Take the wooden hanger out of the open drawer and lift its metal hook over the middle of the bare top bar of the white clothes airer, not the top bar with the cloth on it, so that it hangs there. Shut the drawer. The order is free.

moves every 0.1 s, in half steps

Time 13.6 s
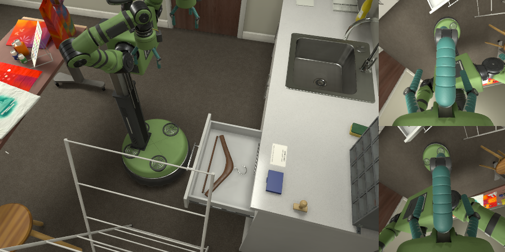C555 R451712478500600500475500403102e390677453 L490697522500600500475500403102e466665583

R500500500500500500487 L500500500500500500460
R500504497 L502504501500500500460
R501510493501500498500 L505508504498500499460
R501524483502502497500 L508518509497500498460e516500528
R501538473505502497500 L512530517495500496460e520498542
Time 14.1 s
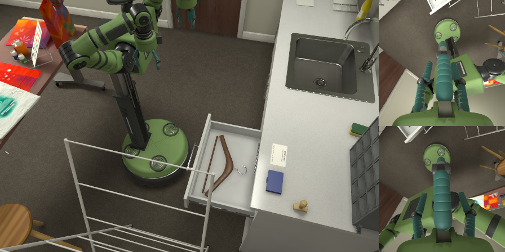C555 R451715477501600501474501403089e390679451 L491699523501600499475499403048e466665584

R501558460505504497500 L518548525493502492460e530500562
R501576447507504495500 L526564531490502490460e540504578
R504590437508506493500 L533582539489502488500e552514592
R506596431509506492500 L538596546486502486500e550520598
R509598431509506492500 L539606551486502486500e538522600
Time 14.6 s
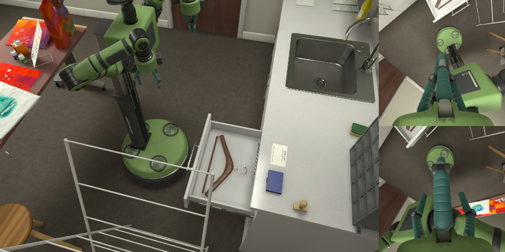C555 R452731465506600507471508405089e387694439 L497715530509599491474494404002e474666600

R511594435509506492500e491614447 L539614554484504485500e534526596
R513588442508506493500e488590467 L536620554486504486500e542538592
R516582444505506494500e480562487 L532624553486504486500e542542585
R520580447504508495500e480538497 L527628550484506488500e537544573
R526582444505508497500e483526499 L522630543486506489500e531538558
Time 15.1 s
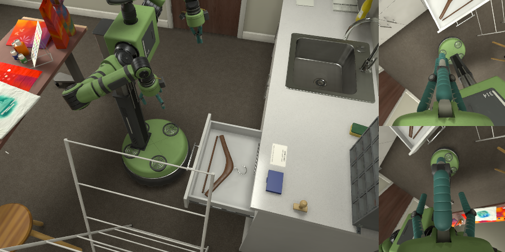C555 R456749453511599513467515407089e385713431 L504740541519596480470486406002e482673619

R535586441507510495500e497524495 L514632531485508493500e530538539
R544590438508510496500 L505634517487508497500e535534517
R558592436507512498500 L496634499489510501500e540534491
R570594438506514499500 L490634484489512504500e549538470
R585590445504516498500 L485626470489514507500e565554460
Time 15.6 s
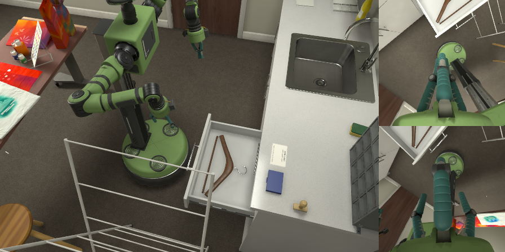C555 R466768441513598517460521411089e388720428 L504768542518594470464478409002e490681622

R599584453503516500500 L483616461491514508500e568562450
R613572464502516501500 L481598457491512508500e561558446
R621562476499518504500 L482580458493510509500e550556453
R630552488498518506500 L486558463494508508500e541552468
R634542502495518506500 L490540474496506505500e532546482
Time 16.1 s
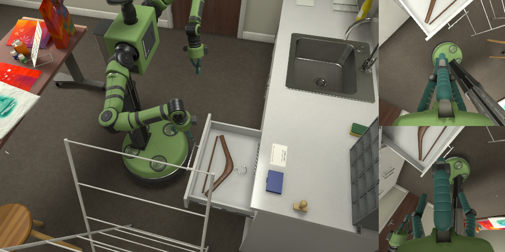C555 R487781434513598517451521415089e412743424 L501785534510593465458472414002e502693612

R638532516494518508500 L496522486e521532493
R638524526491518508500 L499510494e511518499
R638520533491516508500e648518551 Le504506501
R635520539489516507500e642500559
R633520542488516506500
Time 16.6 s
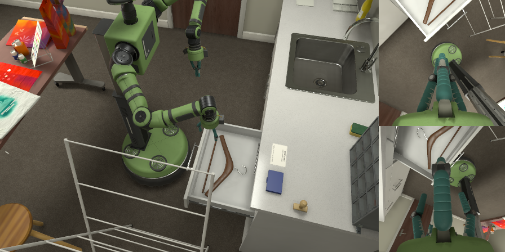C555 R519788440508599510440513421089e444752433 L501788532509593464457471414002e505697611

R630520545486516504500
R624520547486516504500
R612520548488514503500
R594520542490512503500
R575518534492510501500
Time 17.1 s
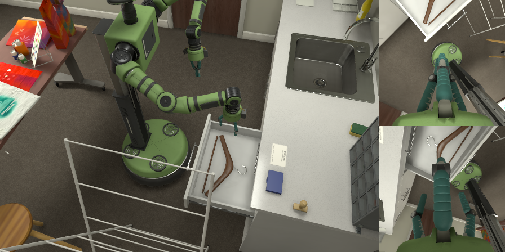C555 R542792450505600501432505427089e469748450 L501788532509593464457471414002e505697611

R553514524494508501500
R534510515494506501500
R519506508
hold
hold
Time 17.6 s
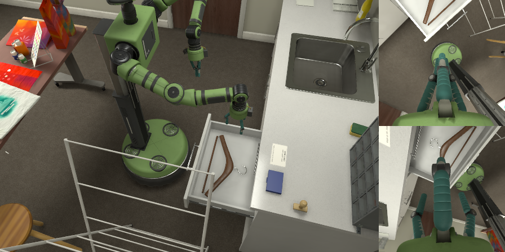C555 R548794452504600498430502429089e476745460 L501788532509593464457471414002e505697611

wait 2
R499502502 L500502500
R499508502e498510499 L500506500e499506502
R500514500e498518499 L500514500e499514502
R500524500e500526500 L500522500e499522502
R500530500e500532500 L500530500e500530503
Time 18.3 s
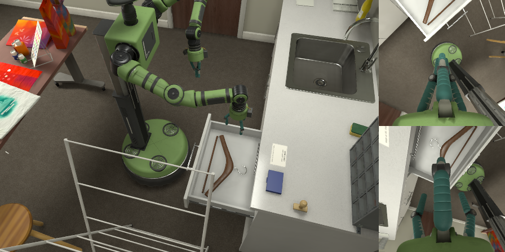C555 R548796453505600498430502429089e476747460 L501790532509593464457471414002e505699611

R500538500e500538500 L500538500e500538503
R500548500e500548500 L500548500e500548503
R500554500e500554500 L500556500e500554500
R500562500e500560500 L500562500e501560498
R500568500e500562500 L500568500e504564498
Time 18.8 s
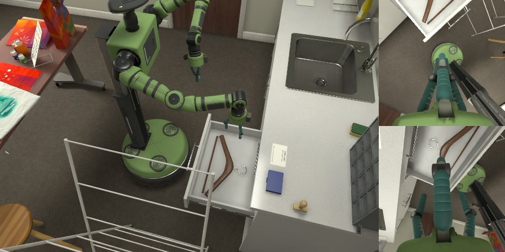C555 R548806453505600498430502429089e476757460 L501800532509593464457471414002e505709611

R500570500e500562500 L500568500e504564498
R500562500e500560500 L500564500e503560500
R502558501e500558500 L500560500e500558500
R500556500e500558500 L500558500e500556500
R500556500e500556500 L500556500e499556502
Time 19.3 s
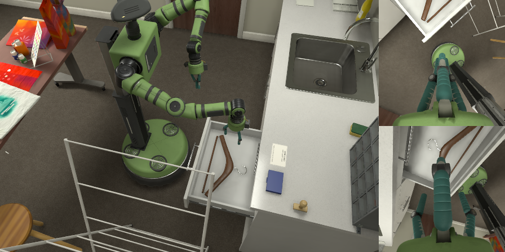C555 R548820453505600498430502429089e476770460 L501814532509593464457471414002e506722610

R500556500e500558500 L500556500e499556502
R501560498e500560500 L500560500e502560501
R500558500e500558500 L500558500e500558503
R500558500e500558500 L500558500e502558501
R500554500e498556499 L500554500e499554502
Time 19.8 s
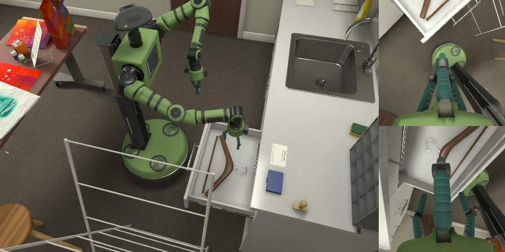C555 R548832453505600498430502429089e476782460 L501826532509593464457471414002e506734610

R500556500e500556500 L500556500e500556500
R500556500e500556500 L500554500e499554502
R500558500e500556500 L500558500e500556500
R500556500e500556500 L500556500e500556500
R500558500e500556500 L500558500e500556500
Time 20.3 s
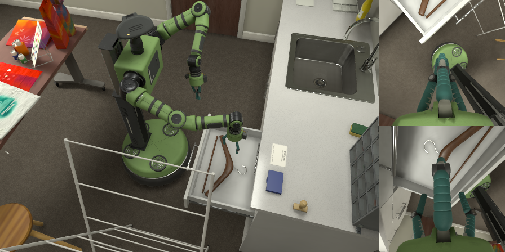C555 R548844453505600498430502429089e476794460 L501838532509593464457471414002e506746610

R500554500e500556500 L498556499e499556502
R500558500e500558500 L500558500e499558502
R500558500e500560500 L500558500e499558502
R500560500e500560500 L500560500e502558501
R500556500e500558500 L500556500e500556503
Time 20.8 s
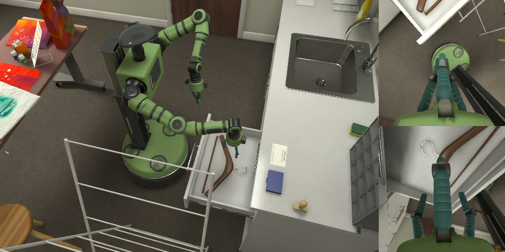C555 R548856453505600498430502429089e476806460 L501850532509593464457471414002e506758610

R500556500e500556500 L500556500e500556503
R500556500e500556500 L500556500e499556502
R500558500e500558500 L500558500e500558500
R500558500e500558500 L500558500e500558500
R500560500e500558500 L500560500e500558500
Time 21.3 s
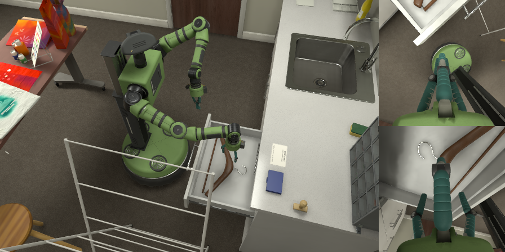C555 R548867453505600498430502429089e476818460 L501862532509593464457471414002e506770610

R500560500e500558500 L500560500e500558500
R500558500e500558500 L500558500e500558500
R500558500e500558500 L500558500e502558501
R500554500e500556500 L500554500e500554503
R500556500e500556500 L500556500e500556500
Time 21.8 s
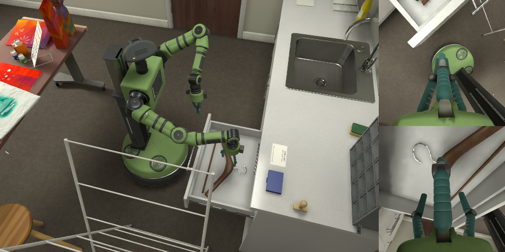C555 R548880453505600498430502429089e476830460 L501874532509593464457471414002e506782610

R502556501e500556500 L500556500e500556500
R500554500e500556500 L500556500e499556502
R500550500e500556500 L500550500e498552503
R500542500e500552500 L500542500e495548506
R500534500e500540500 L500534500e496538505
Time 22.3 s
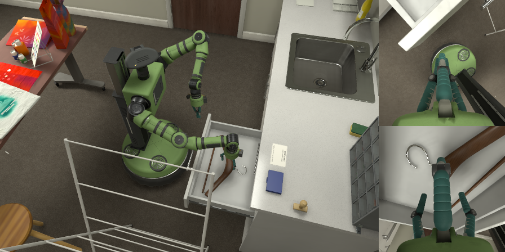C555 R548891453505600498430502429089e476841460 L501885532509593464457471414002e505793611

R500526500e500528500 L500526500e498528503
R500518500e500518500 L500518500e500516500
hold
hold
hold
